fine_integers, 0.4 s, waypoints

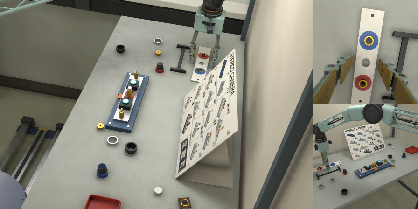R 896 652 826, 0 0 -100, -100 3 0, 72. Base. Camera 889 -829 1851, -9 74 -67, 98 19 8
89594,65232,82550,-21850,22541,-22,7179,0,0,0

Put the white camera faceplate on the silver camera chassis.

89582,65233,82488,-21904,22499,-18,3062,-3,5,2
